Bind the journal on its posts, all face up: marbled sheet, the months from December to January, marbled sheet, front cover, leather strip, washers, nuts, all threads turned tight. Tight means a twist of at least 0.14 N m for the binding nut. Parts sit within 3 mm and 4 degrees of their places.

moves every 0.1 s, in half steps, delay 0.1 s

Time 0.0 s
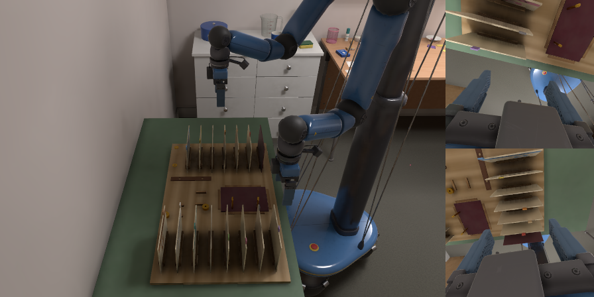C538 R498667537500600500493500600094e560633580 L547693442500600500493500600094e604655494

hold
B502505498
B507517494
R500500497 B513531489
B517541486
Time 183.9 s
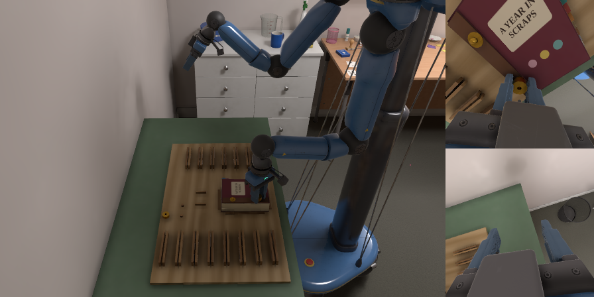C538 R462667610446584506512500599070e559662598 L531726466500600500585500553024e609676484

L500498500500612500500
L500498500500614500500
L500498500500614500500
L500498500500614500500
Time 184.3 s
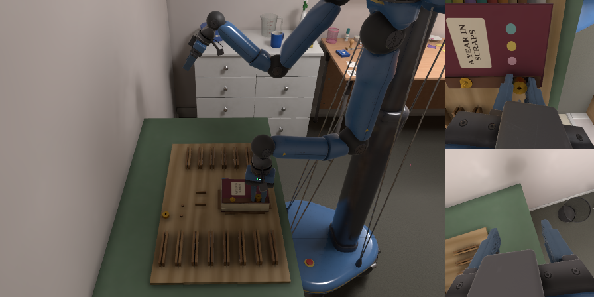C538 R462667610446584506512500599070e559662598 L531726466500600500596500471024e609676484

L500500500500614500500
L500500500500606500500
L501500498500566500500
L501500498500524500500
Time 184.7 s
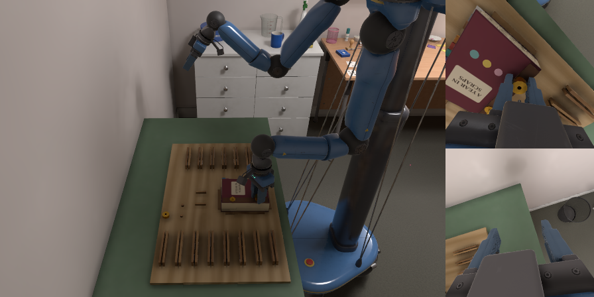C538 R461667610446584506512500599070e559662598 L531726466500600500547500412025e609676484

hold
hold
L503500500500502500510
hold
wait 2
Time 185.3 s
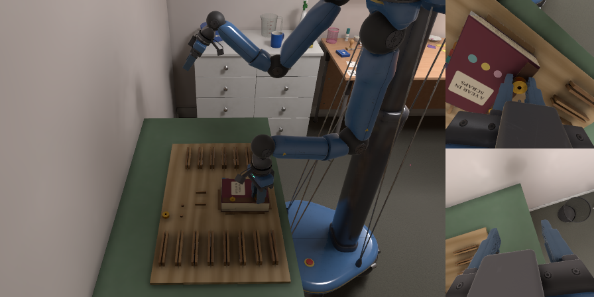C538 R461667610446584506512500599070e559662598 L531726466500600500543500410029e609676484

hold
hold
L497480500500498500500
L490462500500490500500
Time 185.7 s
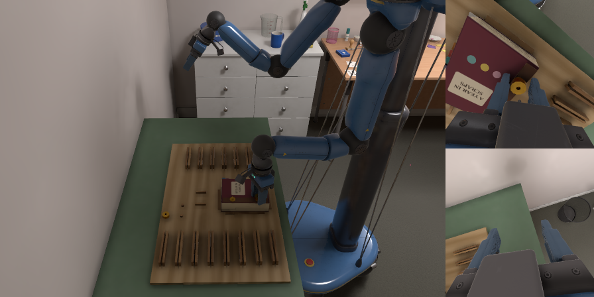C538 R462667610446584506512500599070e559662598 L532726466500600500543500410034e609676484

L456458496500458500500
L421462490500422500504
L400464488501402498500
L396466488500398497500
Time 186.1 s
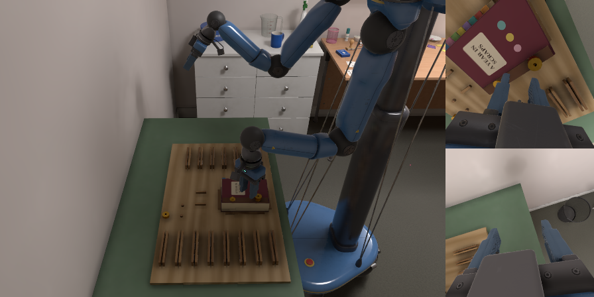C538 R462666610446584506512500599070e559662598 L520717465500600500575500434034e599675482

L396466487498396499500
L396466487497394500500
L398464489499394502500
L400464488500396500500
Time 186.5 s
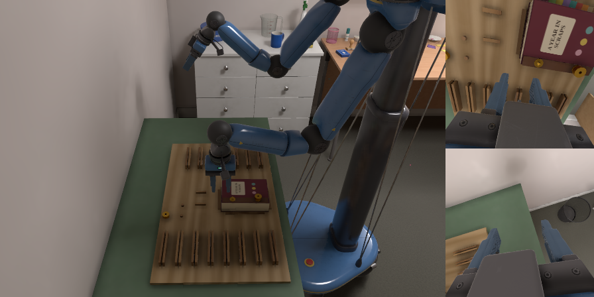C538 R461667610446584506512500599070e559662598 L496710462502600499600498509038e575669478

L399464487500396500500
L398464489498394499500
L399464490497394500500
L402464489498396503500
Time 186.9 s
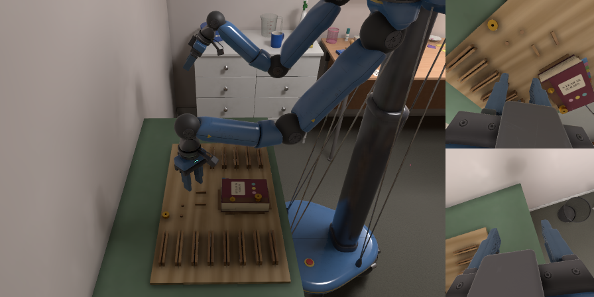C538 R462667610446584506512500599070e559662598 L473702459503600500563498578038e552656474

L407464490499400504500
L415466491500408503500
L439474493499430502500
L463484496499456502500
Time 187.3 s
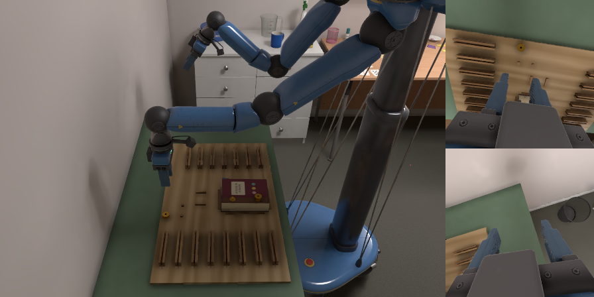C538 R461667610446584506512500599070e559662598 L454694457501600501496499600038e533636471

L484492498499478502500
hold
hold
hold
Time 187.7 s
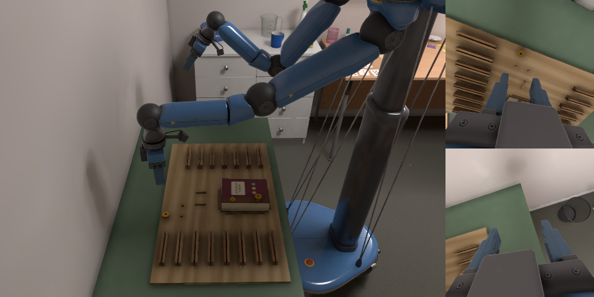C538 R461667610446584506512500599070e559662598 L450693457501600500481500598038e529628470

hold
L500502500
R500506500e500506500 L500506500e503508500
R500518500e500518500 L500516500e503522500
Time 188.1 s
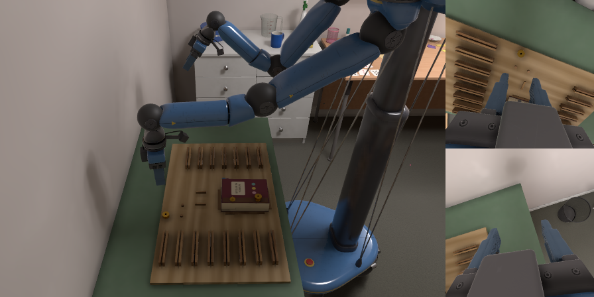C538 R461667610446584506512500599070e559662598 L450693457500600500481500598038e529628470

R502530501e500532500 L500530500e503534500
R500542500e501540498 L500542500e500542500
R500550500e504544498 L500550500e500542500
R500552500e506544499 L500552500e500540500
